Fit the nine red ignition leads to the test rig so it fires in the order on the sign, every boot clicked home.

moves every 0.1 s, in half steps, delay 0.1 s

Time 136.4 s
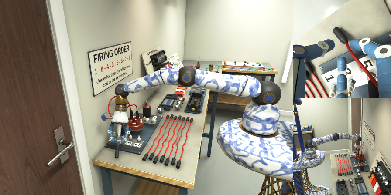C522 R460638453490591461484537591030t500477646i520511646m480511646e544561463

R496542484
R498530491
R500522494
hold
hold
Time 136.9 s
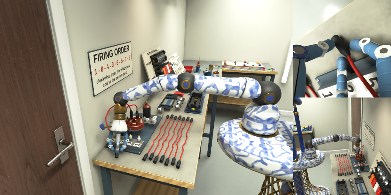C522 R459646449490592463484535592030t500477646i520511646m480511646e542567460

hold
hold
R500508500t500501500i499499500m501500500
R498510499t500505500i496498500m504498500
hold
Rt500505500i496498500m504498500
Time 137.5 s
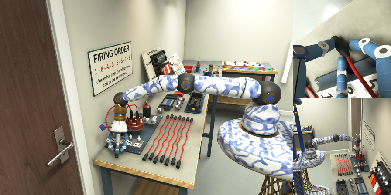C522 R459646449489592463484536592027t500478646i519511647m481511646e542568460

Rt500505500i496498500m504498500
Rt500505500i496498500m504498500
Rt500505500i496498500m504498500
Rt500501500i499500500m501499500
R502508499t500505497i493495496m508495496
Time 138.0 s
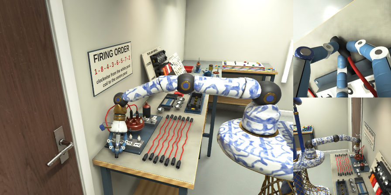C522 R458646449489592463484536592016t500485647i515509647m485509647e542568460

hold
Rt500507497i491495496m509494496
Ri492496497m508495496
hold
hold
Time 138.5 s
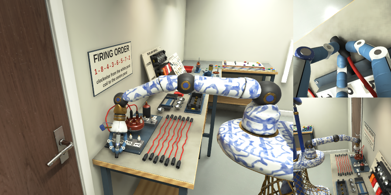C522 R459647449489592462484536592014t500486646i514508647m486508647e542568460

R501500498
R500490500
R498476499498500501500
R496462501501500502500t500506498i490495495m511495495
R495450505509500505500
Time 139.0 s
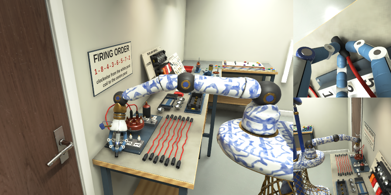C522 R458644449489592462484536592013t500487646i513507647m486508647e543566460

R494446507516500509500t500507497i488494494m513494494
R493446509525498513500t500508496i487494493m514494493
R493446509531498515500t500509495i485493492m515493492
R491444510535498514500t500509495i484493491m516492491
R490442512535496514500
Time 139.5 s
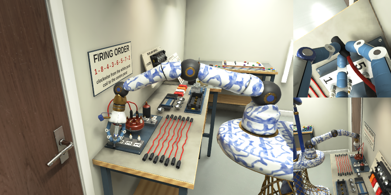C522 R457631451481596478481518596012t500488646i513507647m487508647e546549455

R487434515531492515500t500510495i482492490m518491490
R484426518527488514500t500511495i481491489m519490489
R479416523524486511500t500512494i480491488m520490488
R476410526523482508500i479490487m521490487
R481410532521478508500t500513493i478490486m522489486
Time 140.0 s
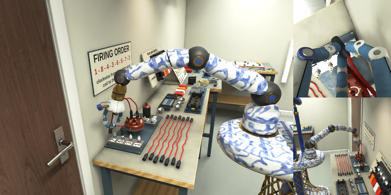C522 R453613456470595501473490596011t500489646i513507647m487508647e550537447

R485410537521476508500t500514492i477489485m523489485
R490412543521472508500i476489485m524488484
R495416546519470505500t500515491i476489484m525488483
R501422554520468504500i475488483m526488482
R508434560521468500500t500516491i474488482m527487481
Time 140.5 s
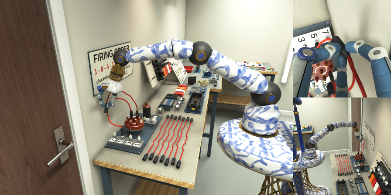C522 R449590466462592510453471584011t500489645i512507646m487507647e553532450

R512450566520468497500t500516491i473487481m528487480
R517462571518468495500t500517490i472487480m529487479
R521476573517468492500m530487479
R523488573515468490500
R523504573512468489500
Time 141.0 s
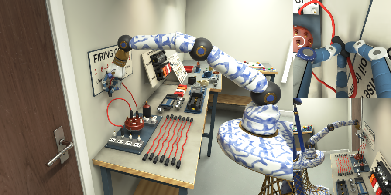C522 R453578484461591515431461561010t500490645i512507646m487507646e556529457

R522518571508472488500i471487479m530487478
R520534560504476487500
R517546544502482486500
R515556527501488488500
R515560513498492491500
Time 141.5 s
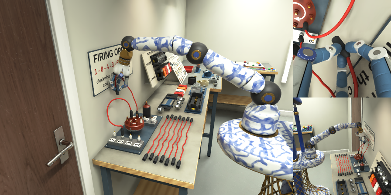C522 R458583500468594512415466540010t500490645i512507646m487507646e554536467

R522558504497496495500
R527556501m531488478
R528552497501500502500t500517490i469486477m533487476
R528554497503500505500t500519488i473484479m528484479
R523554500504500507500t500519488i472483478m529483478
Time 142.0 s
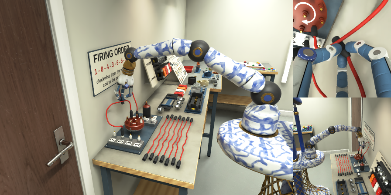C522 R463598501471595510412469537010t500491645i512507646m487508646e557532468

R518552501504500507500t500521485i469482474m532481474
R513548499503500505500t500524483i466481470m535480470e510492507
R508542500501500504500t500525482i464480468m536480468
R506532502
R504522501
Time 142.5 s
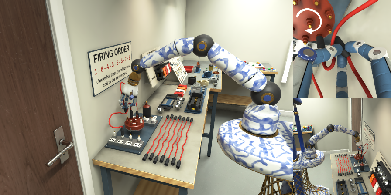C522 R467611501466593513414464536008t500492644i512507646m487507646e561527469

hold
hold
hold
R505506504507502506500
R510514503511504512500
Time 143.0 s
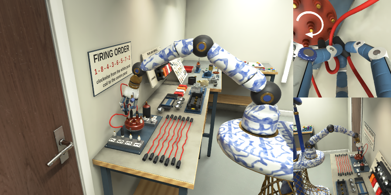C522 R467614501466593513414463536008t500492644i512507646m487507646e561527469

R508518500507502510500
R504520499
R504516501497500495500
R504512499492500485500
R504508499488500478500t500522485i467481472m534481472
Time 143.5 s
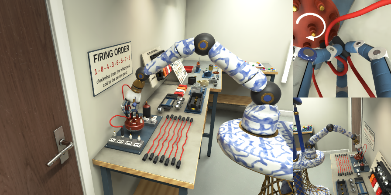C522 R469618501461591517416458535008t500492644i512507646m487507646e561526468

R504506501485498473500t500522484i466481470m534481470
R506508500483498472500t500523483i465480468m536480468
R507512498484498477500
R507512498490500485500i465480469
hold
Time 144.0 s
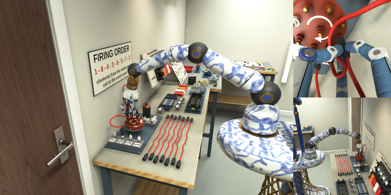C522 R470619501480598506410479538007t500494643i513507646m487507646e556536472

Rt500512492i471486476m527486477
Rt500507497i477490484m521489485
Rt500502500i483493490m516492490
Ri482493489
Rt500504498i481492488m518491487
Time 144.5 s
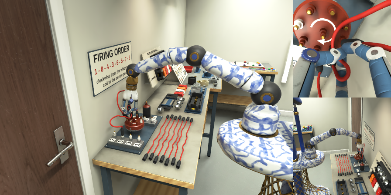C522 R470620501483599504409483539000t500500639i509502644m492503644e555539473

Ri480491487m519491487
Rt500505498
Rm519490487
R500498500t500506497i479491486m520490486
R500490500i478490485m521489485
R502482499t500507496m522489484
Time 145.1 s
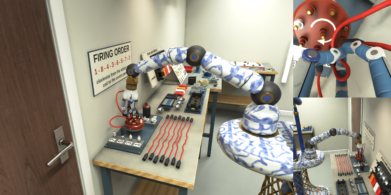C522 R470620501483599504409483539000t500500640i509502644m491503645e555539473

R504466499
R505452497i477490484
R505436497
R505424497501500502500t500510494i474488481m525487481
R505414497t500513492i471486477m528485477
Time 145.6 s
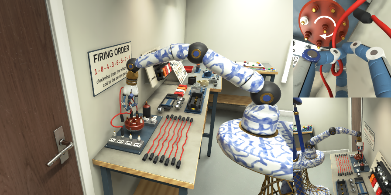C522 R471611500483599503409483539000t500500640i509502644m491503645e557535472

R504412499501500502500t500513491i470485475m530485475
R502414499t500514490
R504416499501498502500t500516487i467484470m533483470
R504416499t500491506i500503502m500502502
R504422499t500493507i498502502m502501502
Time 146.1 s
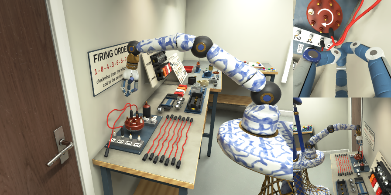C522 R472589500481598505410480538000t500501640i509502644m492503645e561528470

R501438498
R501460498t500497504i494500500m506499500
R502480501i492498499m508498499
Rt500501500i492497496m509497496
Rt500502499i491497495m509497495
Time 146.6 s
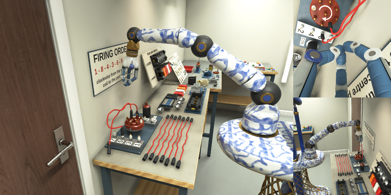C522 R473575499480598505410480538001t500497646i510504649m490504649e560528469

Rm509497495
Rt500502499
hold
R502500501m508497496
R512504501500496500500t500495501i498501498m502500498
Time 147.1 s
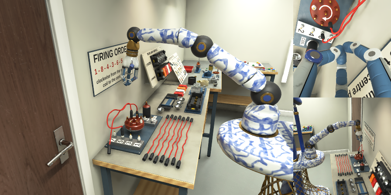C522 R473575499481598505410480538000t500497645i509504648m491504648e560528469

R526512505502488499500t500483501i508506499m492506498
R545522511502480499500t500475501i514510499m486510498
R560532515503472497500i514509500m486510500
R570542518505468497500m490507500
R567550519505466497500m495503500
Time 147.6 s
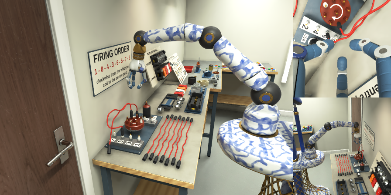C522 R483581502481598504404481522034t500474646i521512647m479513647e568519470

R551562519505468497500i501500500m499500500
R529574521503470497500
R509584519503474497500
R498590520503478497500
R493586517502482499500
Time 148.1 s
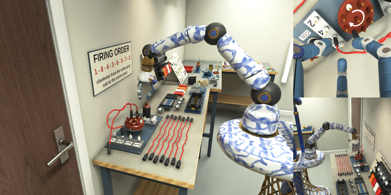C522 R492599507483598503402483496039t500472646i524513647m477514647e575515474

R492578512502486499500
R494564507502490499500
R496550501
R496536499
R498522499
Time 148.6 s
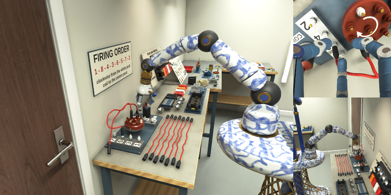C522 R490617509484599503402485486039t500472646i524513647m477514647e569523479

R499510502
hold
hold
hold
R485500496t500502501i497498500m503498500
R468502495t500502499i495497498m505497498
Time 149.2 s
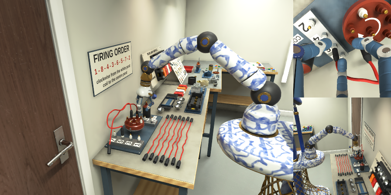C522 R490619509484599503402485486039t500472646i524513647m477514647e568525479

R454504493498500499500t500513495i483490492m517490492
R452504493t500502499i498499499m502499499
R455504491t500509497i489494495m511494495
R460504493t500496503i507505504m492504504
R468506495499498502500
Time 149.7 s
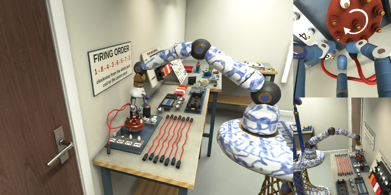C522 R479620508485599502402485486020t500479644i514508644m486508644e561533479

R474508497m491507505
R484512498m495504502
R492512498
R500508500i501500500
Rm500501500
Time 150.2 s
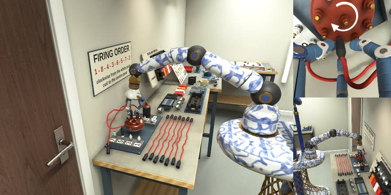C522 R474622507484599502402484485031t500477647i520512647m479512647e557540478

hold
R500500500m501500500
hold
Rt500503500i498499500m503498500
Rt500505500i496498500m505497500
